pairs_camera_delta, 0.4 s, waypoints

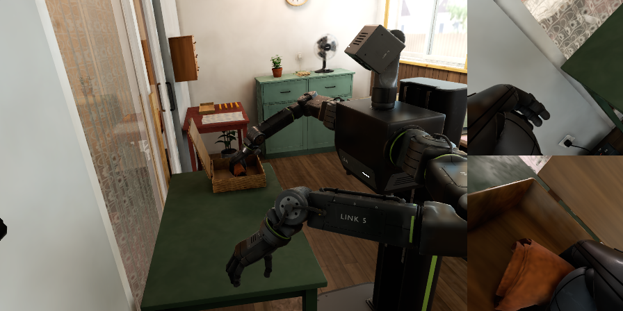R 21 89 1430, 9 92 39, -99 12 -6, 18, tips 13 18 105, 18 49 106, 3 48 105, -11 43 103, -23 44 92. L 40 258 660, 9 92 39, 100 -8 -5, 50, tips 12 -8 104, 18 -71 106, 3 -70 105, -11 -71 102, -23 -73 92. Base. Camera 655, -9 -92 -38

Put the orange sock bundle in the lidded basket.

R: position x=+0 y=+1 z=-2 grip=-15 thumb thumb_x=+0 thumb_y=+4 thumb_z=-1 index index_x=+0 index_y=-3 index_z=-1 middle middle_x=+0 middle_y=-1 middle_z=+0 ring ring_x=+0 ring_y=-1 ring_z=+0 little little_x=+0 little_y=+0 little_z=+0 | L: position x=+0 y=+0 z=+0 rotation rx=+0.1 ry=+0.0 rz=+0.0 grip=+1 thumb thumb_x=+0 thumb_y=+0 thumb_z=+0 index index_x=+0 index_y=+0 index_z=+0 middle middle_x=+0 middle_y=+0 middle_z=+0 ring ring_x=+0 ring_y=+0 ring_z=+0 little little_x=+0 little_y=+0 little_z=+0 | base forward=+0 left=+0 turn_left=+0.0
